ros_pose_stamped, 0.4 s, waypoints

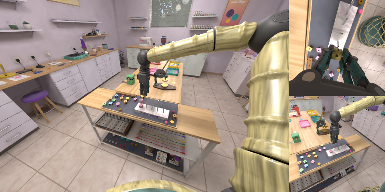R 702 -141 198, 0 -1 -100, -84 54 0, 27. Base. Head -12 36. Camera 136 -19 578, 79 -17 -59, -21 -98 0
pose: {position: {x: 0.7018, y: -0.1414, z: 0.1983}, orientation: {x: 0.477, y: -0.879, z: 0.001, w: 0.003}}
gripper: {position: 0.0272}
base: {forward: 0.0000, left: 0.0000, turn_left: 0.000}
head: {pan: -0.209, tilt: 0.627}

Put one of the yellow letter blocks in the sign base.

pose: {position: {x: 0.6932, y: -0.1527, z: 0.1799}, orientation: {x: 0.484, y: -0.875, z: 0.000, w: 0.004}}
gripper: {position: 0.0000}
base: {forward: 0.0004, left: 0.0000, turn_left: 0.001}
head: {pan: -0.203, tilt: 0.627}
